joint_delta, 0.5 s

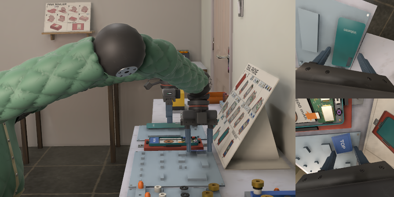R joints 113 -6 -111 82 -68 84 -30, 704 268 847, 4 -24 -97, 94 34 -5, 56. L joints 129 93 -117 119 93 -100 41, 547 597 867, 0 0 -100, -23 97 0, 84. Torso joints 449. Camera 856 -1072 1269, -23 96 -19, 97 23 -3

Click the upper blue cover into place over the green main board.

R500500500500500500500491
